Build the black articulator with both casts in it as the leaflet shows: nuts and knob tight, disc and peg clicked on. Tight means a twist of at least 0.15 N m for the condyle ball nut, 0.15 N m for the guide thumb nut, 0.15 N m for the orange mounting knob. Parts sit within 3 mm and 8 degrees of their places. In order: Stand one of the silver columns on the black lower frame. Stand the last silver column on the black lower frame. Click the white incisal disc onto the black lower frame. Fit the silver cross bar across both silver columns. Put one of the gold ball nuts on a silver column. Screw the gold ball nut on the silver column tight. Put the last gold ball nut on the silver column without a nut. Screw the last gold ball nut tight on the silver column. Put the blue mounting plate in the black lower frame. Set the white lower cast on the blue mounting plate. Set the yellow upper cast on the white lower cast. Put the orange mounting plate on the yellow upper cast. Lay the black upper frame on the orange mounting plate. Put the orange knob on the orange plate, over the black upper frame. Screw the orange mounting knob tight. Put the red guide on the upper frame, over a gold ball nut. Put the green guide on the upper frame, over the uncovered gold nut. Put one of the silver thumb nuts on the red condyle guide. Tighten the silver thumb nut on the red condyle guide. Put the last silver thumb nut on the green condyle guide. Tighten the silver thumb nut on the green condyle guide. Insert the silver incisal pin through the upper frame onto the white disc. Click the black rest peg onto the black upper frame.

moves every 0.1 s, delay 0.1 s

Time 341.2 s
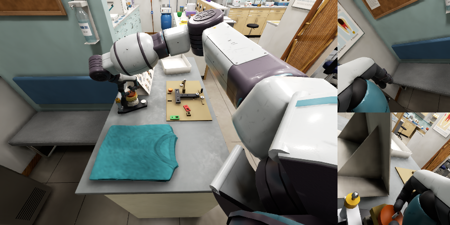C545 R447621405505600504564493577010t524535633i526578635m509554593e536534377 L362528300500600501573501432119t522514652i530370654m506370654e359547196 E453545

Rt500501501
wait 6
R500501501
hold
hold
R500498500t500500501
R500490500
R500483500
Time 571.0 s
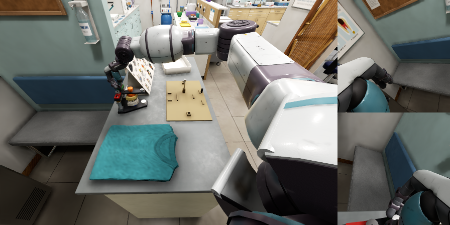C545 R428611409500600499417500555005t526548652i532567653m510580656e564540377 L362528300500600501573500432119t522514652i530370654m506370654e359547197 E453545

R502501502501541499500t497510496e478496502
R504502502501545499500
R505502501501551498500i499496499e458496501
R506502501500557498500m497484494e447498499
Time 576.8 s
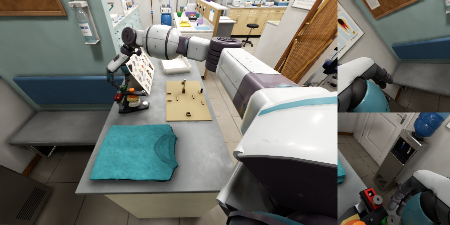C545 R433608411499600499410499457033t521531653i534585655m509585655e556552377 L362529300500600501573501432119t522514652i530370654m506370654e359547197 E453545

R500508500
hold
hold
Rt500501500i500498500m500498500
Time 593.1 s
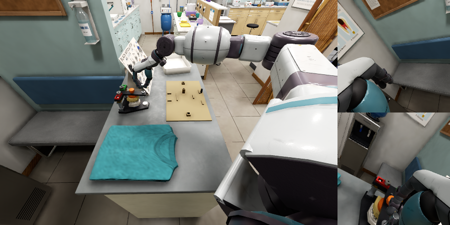C545 R467605402490599502401490513005t521547652i533572654m509571653e606545364 L362529300500600501573501432119t522514652i530370654m506370654e359547196 E453545

R501508500
R501506500
R500505500
R500504500
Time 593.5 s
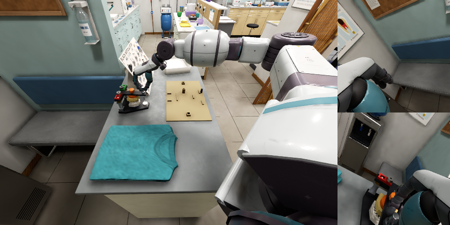C545 R467609402490599502401490513005t521547652i533572654m509571653e606546364 L362529300500600501573501432119t522514652i530370654m506370654e359547196 E453545

R500503500
R500502500
R500502500
R500503500
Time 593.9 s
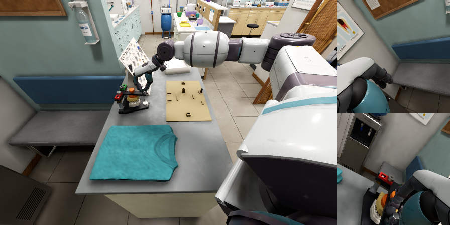C545 R467610402490599502401490513005t521547652i533572654m509571653e605546364 L362529300500600501573501432119t522514652i530370654m506370654e359547196 E453545

hold
hold
hold
hold
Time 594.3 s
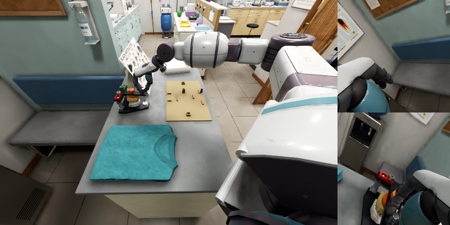C545 R467611402490599502401490513005t521547652i533572654m509571653e605546364 L362529300500600501573501432119t522514652i530370654m506370654e359547196 E453545

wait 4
Rt501504499i499497499m500498499
R501499500t499500500i500499500m500499500
Rt500499500i500501500m500501500
Ri500501500
Rt500499500i500501500m500501500
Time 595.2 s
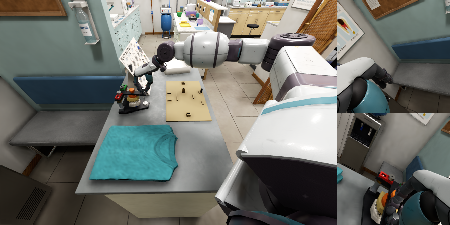C545 R467611402490599502401490513007t521545653i534573654m508572654e606546364 L362529300500600501573501432119t522514652i530370654m506370654e359547196 E453545

Ri500501500m500502500
Rt500495500i500505500m500506500
Rt500493500i500508500m500508500
Rt500493500
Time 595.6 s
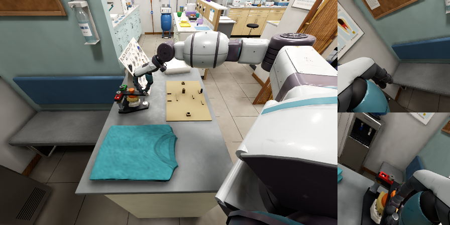C545 R467611402490599502401490513012t521543653i534575654m508575654e606546364 L362529300500600501573501432119t522514652i530370654m506370654e359547196 E453545

Ri500502501m500502501
hold
Rt501499501i500498500
Rt501499501
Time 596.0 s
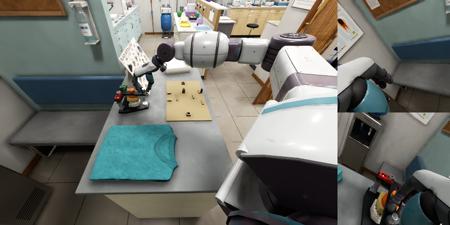C545 R467611402490599502401490513024t521537653i534581655m509581654e606546364 L362529300500600501573501432119t522514652i530370654m506370654e359547196 E453545

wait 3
R500493499
R500481499
R500477500
R500486500
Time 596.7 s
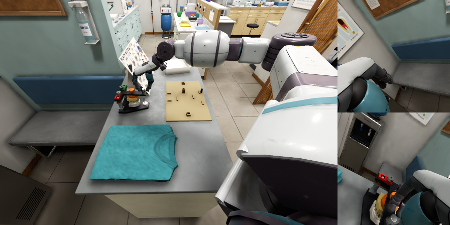C546 R467608402490599502401490513024t521536654i534580655m509580655e606546364 L362529300500600501573500432119t522514652i530370654m506370654e359547196 E453545

hold
hold
hold
R500500500
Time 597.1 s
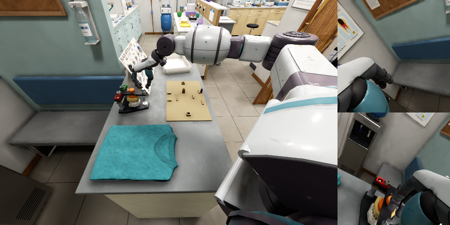C545 R467604402490599502401490513024t521536654i534580655m509580655e606545364 L362529300500600501573501432119t522514652i530370654m506370654e359547196 E453545

hold
Rt500498500i500503501m500499499
Rt499488502i498515503m499490493
Rt499471503i495529503m499478472
Rt500461500i492540499m500476454
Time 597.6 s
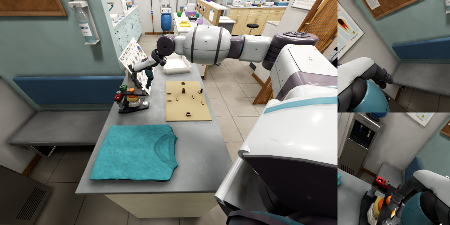C545 R467604402490599502401490513028t521532654i533585656m508577652e606545364 L362529300500600501573501432119t522514652i530370654m506370654e359547196 E453545

Rt501465496i493531496m502487452
Rt501478495i493519495m501496473
Rm500498490
Rm500500495
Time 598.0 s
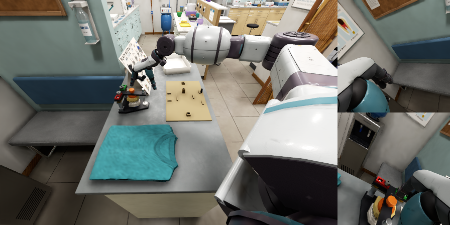C545 R467604402490599502401490513079t521490653i524625655m508554598e606545364 L362529300500600501573501432119t522514652i530370654m506370654e359547196 E453545

Rm500501496
Rt500505501i499499500
R508496503t500510501i499496501
R519492507t500512501i500493501
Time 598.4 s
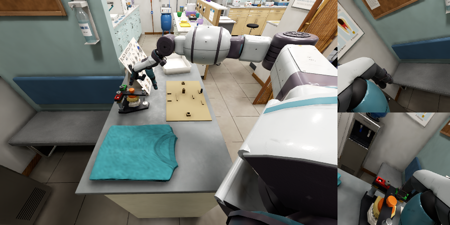C545 R467604402490599502401490513084t521487652i522628653m508554593e606545364 L362529300500600501573501432119t522514652i530370654m506370654e359547196 E453545

R534493513500500499500t500511500i500493500
R544500517t500510500i500493499
R550507519t500510500i500493499
R551511519t500511500i500492499
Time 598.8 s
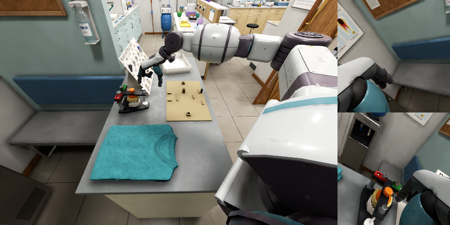C545 R479602407491600502401491513062t522502653i522616655m508554593e614544360 L362529300500600501573501432119t522514652i530370654m506370654e359547196 E453545

R551511519499500499500t500511500i500491500
R551511520t500511500i500490500
R551511520t500511500i500490500
R551512520500500499500t500509500i500489500
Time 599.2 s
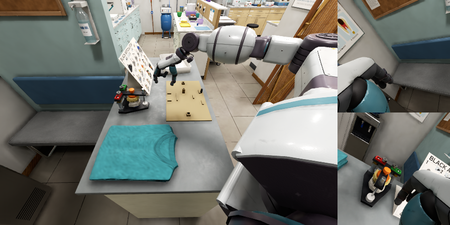C545 R499606415491600501401491513044t522516653i522605655m508554593e624543352 L362529300500600501573501432119t522514652i530370654m506370654e359547196 E453545

R551512519t500509500i500489500e517500485
R551513519500500498500t500508500i501489500e515502486 Le500502503
R551513519t500508500i501489500e513502489
R549509520500500499500t500508500i501489500e511499490
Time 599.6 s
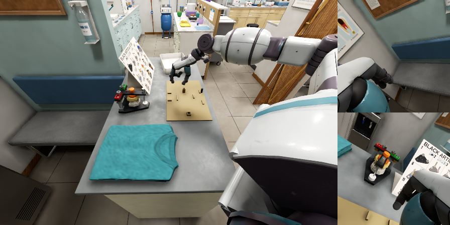C545 R521611422492600501401492513025t522527653i522591655m509554593e632542345 L362528300500600501573500432119t522514652i530370654m506370654e359547197 E453545

R552514518t500499500i500499500e510500491
R551512519t500498500i499500500
R550513519500500499500t500501500i500498500
R548514519t500504500i501496500
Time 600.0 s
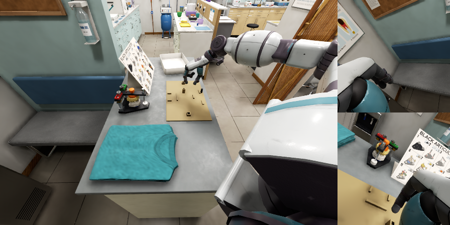C545 R541616430493600501401493512019t521530653i523585655m509554593e636543341 L362529300500600501573501432119t522514652i530370654m506370654e359547197 E453545

R543516516499500498500t500505500i501496500
R536516514t500501500i500498500
R524517509t500505499i500494499m500500498
R514518506t500501500i500499500m500501500
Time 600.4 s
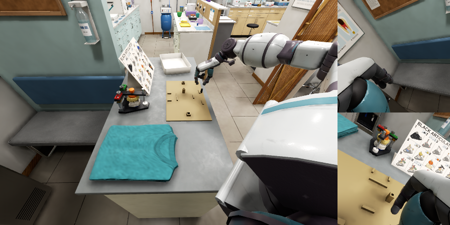C545 R559622437494600500401494512012t522535653i523581655m509554593e637543340 L362528300500600501573501432119t522514652i530370654m506370654e359547197 E453545

R505514502t500501500i500499500m500501500
Rt500498501i500502501m500500501
R500501500t500500501i500502500
Ri500501500
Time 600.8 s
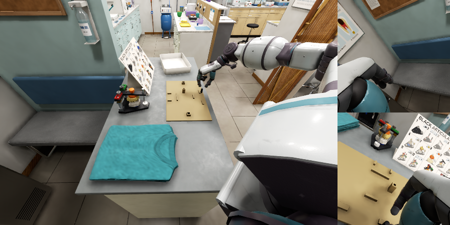C546 R562627439494600500401494513011t521536653i523579655m509555593e636543341 L362529300500600501573501432119t522514652i530370654m506370654e359547197 E453545

Rt500501500
R500502500
R500511500
R500518501
R500518501
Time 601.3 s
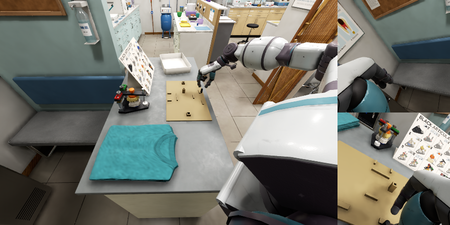C545 R563629439494600501401494512011t522536654i523580655m509554593e636543342 L362528300500600501573501432119t522514652i530370654m506370654e359547197 E453545

R500513501
hold
R500502499
hold
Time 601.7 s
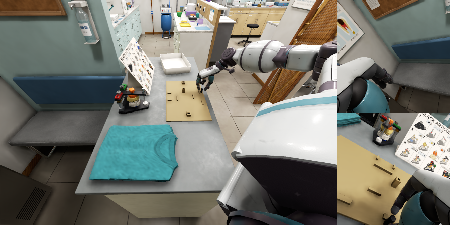C546 R563634439494600500401494513011t522536654i523580655m509554593e634544343 L362529300500600501573500432119t522514652i530370654m506370654e359547197 E453545

hold
Rt500502500
Rt500505500i500496500
Rt500506500
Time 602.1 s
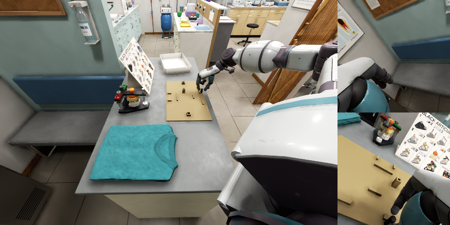C545 R562634439494600501401494513009t522537654i523580655m509554593e635544343 L362529300500600501573501432119t522514652i530370654m506370654e359547197 E453545

Rt500506500i501495500
Rt500505500i501495500
Rt500505500i501495500
Rt500502499i500498499
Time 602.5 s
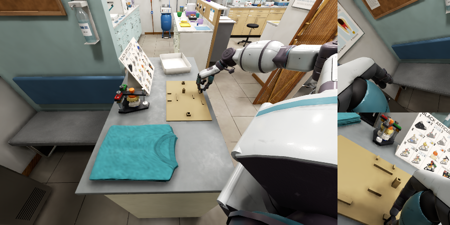C545 R562634439494600501401494513001t522543654i524575655m509554593e635544343 L362529300500600501573501432119t522514652i530370654m506370654e359547197 E453545

Rt500505498i500496498m500500497
Rm500499496
Rt501506498i501495499m500499496
Rm500500496
Rm500500496
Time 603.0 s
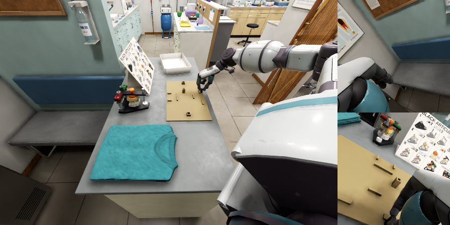C545 R563634439494600501401494513000t521544653i524574655m509554589e635544343 L362529300500600501573501432119t522514652i530370654m506370654e359547197 E453545

hold
Rt500505499m500500497
Rt501507498i501492498m500501497
Rt501511497i501488496
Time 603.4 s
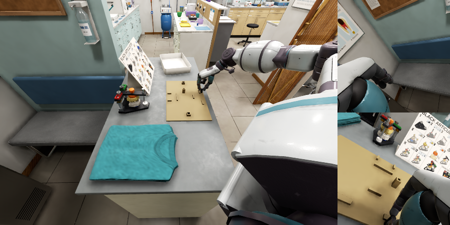C545 R563634439494600501401494513000t522544653i524574655m509554585e635544343 L362529300500600501573501432119t522514652i530370654m506370654e359547197 E453545

Rt502514496i502487496m500501497
Rm500500497
Rm500501497
hold
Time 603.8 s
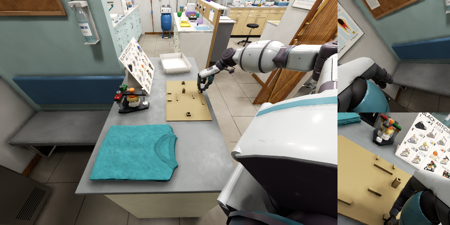C545 R562634439494600501401494513000t522545653i524573655m509555581e635544343 L362529300500600501573501432119t522514652i530370654m506370654e359547197 E453545

hold
R498490500
R495479499500499500500
R484470495500495500500
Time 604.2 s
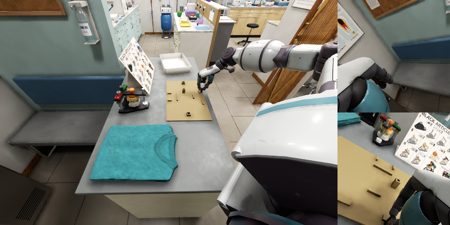C546 R562632439494600501401494512000t522545653i525574655m509556580e635543343 L362529300500600501573500432119t522514652i530370654m506370654e359547197 E453545

R471469491500490500500
R458473488500486500500
R451478487499484500500
R447483487499483499500
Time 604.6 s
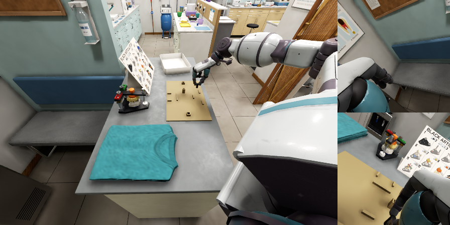C545 R550621435494600500400494498000t522545653i525574655m509556580e633543344 L362528300500600501573501432119t522514652i530370654m506370654e359547197 E453545

R446485487499483500500
R445487485499484500500
R446487484499484500500
R445487485499483500500e467500524
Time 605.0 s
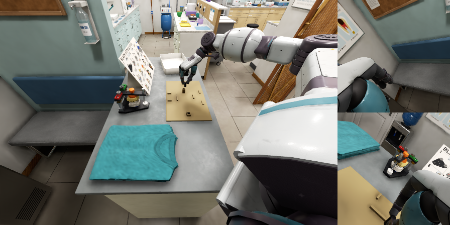C546 R528615429495600498403495475000t522545653i525574655m509556580e624544352 L362529300500600501573500432119t522514652i530370654m506370654e359547197 E453545

R445487486499483500500e464497524
R445486486500483500500
R446487485500484499500
R446487485499484499500
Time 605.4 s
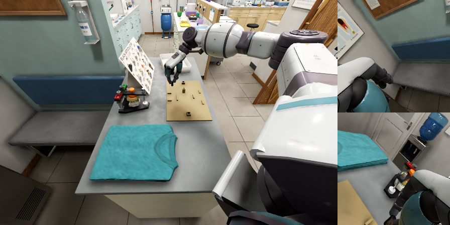C545 R506609423496600497412495452000t522545653i525574655m509556580e610543362 L362528300500600501573500432119t522514652i530370654m506370654e359547197 E453545

R446487485499484500500
R446487485499483500500
R446487485500483500500e450496518
R445488485500483499500e446495516
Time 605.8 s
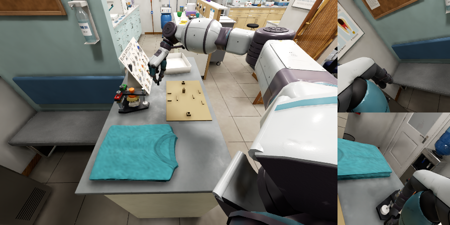C545 R484603416497600495425495434000t522545653i525574655m509556580e592543370 L362528300500600501573501432119t522514652i530370654m506370654e359547197 E453545

R445487485500484499500e444495514
R445487484500484499500e442496512
R446488485500484500500e442496509
R446491485500484500500e440496506
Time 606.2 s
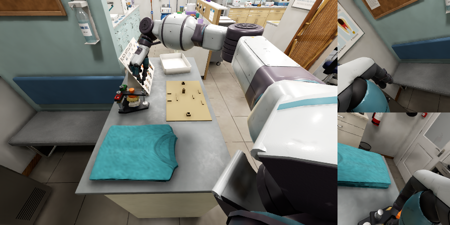C545 R462599410499600495443495418000t522545653i525574655m509556580e569542376 L362529300500600501573500432119t522514652i530370654m506370654e359547197 E453545

R449495486500485500500e441497503
R457506488500488499500e448502500
R468514491500491499500e460506499
R481518495e476507499
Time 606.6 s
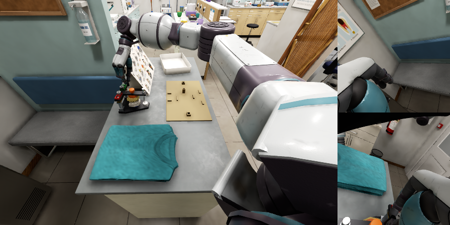C545 R443598405501600494459495409000t522545653i525574655m509556580e546541378 L362529300500600501573500432119t522514652i530370654m506370654e359547197 E453545

R492517498
R499510500
Rt503512496m500500499
hold
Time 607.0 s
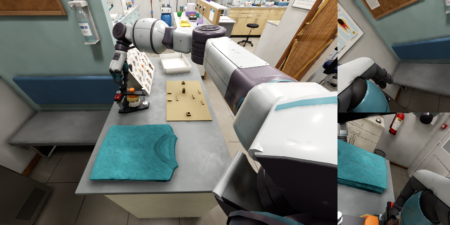C546 R440604404501600494462495408000t522545653i525574655m509556580e539543377 L362528300500600501573501432119t522514652i530370654m506370654e359547197 E453545

hold
hold
hold
hold
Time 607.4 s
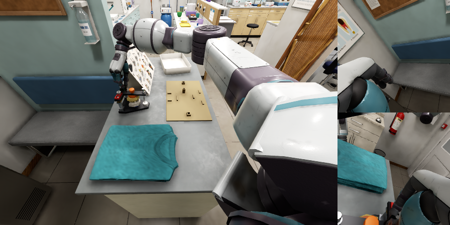C545 R440604404501600494462495408000t522545653i525573655m509556579e540544377 L362528300500600501573501432119t522514652i530370654m506370654e359547197 E453545

R501502500500500501500
R501504499
R501505499
R500504499
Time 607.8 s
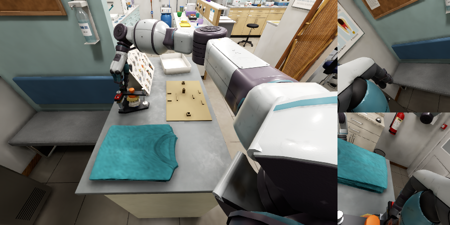C545 R440605404500600494462495408000t522545653i525573655m509556579e541544377 L362528300500600501573501432119t522514652i530370654m506370654e359547197 E453545

R500503500
R500503500
R500503500
R500505500
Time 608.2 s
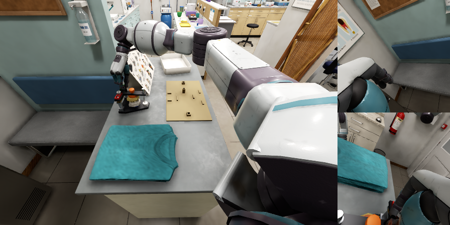C545 R440606404500600494462495408000t522545653i525574655m509556579e541545378 L362528300500600501573501432119t522514652i530370654m506370654e359547197 E453545

R500500500
hold
hold
hold
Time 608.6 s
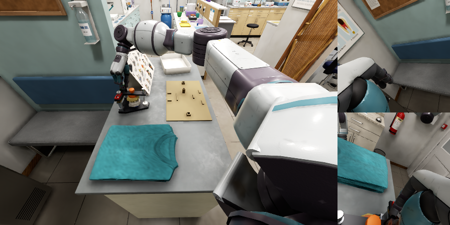C545 R440606403500600494462495408000t522545653i525574655m509556579e541545377 L362528300500600501573501432119t522514652i530370654m506370654e359547197 E453545

hold
hold
R499500501
R498498503499499500500
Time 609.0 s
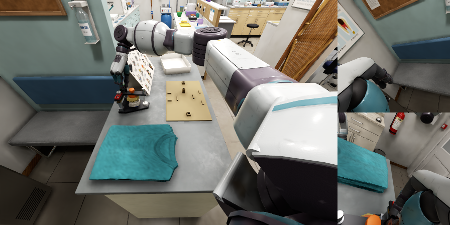C545 R440606403500600494462495408000t522545653i525574655m509556579e541545378 L362528300500600501573501432119t522514652i530370654m506370654e359547197 E453545

hold
hold
R500502500
R500503500
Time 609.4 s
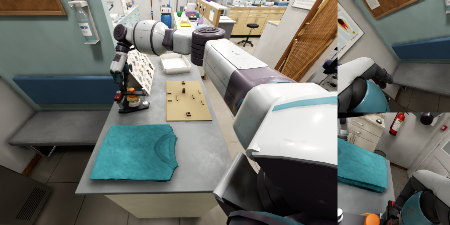C545 R440605404500600493463494407000t522545653i525574655m509556579e539545377 L362528300500600501573500432119t522514652i530370654m506370654e359547197 E453545

R500504500
R500504501
R500505501
R500500500
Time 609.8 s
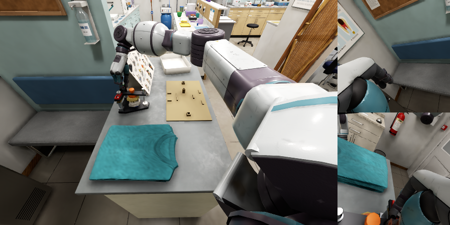C545 R439607404500600493463494407000t522545653i525574655m509556579e539546377 L362528300500600501573501432119t522514652i530370654m506370654e359547197 E453545

hold
Rt502512497i501486496
hold
hold
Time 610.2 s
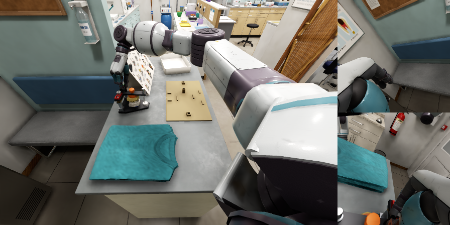C545 R439606404500600493463494407000t522545653i524573655m509556579e539546377 L362528300500600501573501432119t522514652i530370654m506370654e359547197 E453545

hold
hold
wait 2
R500502500
hold
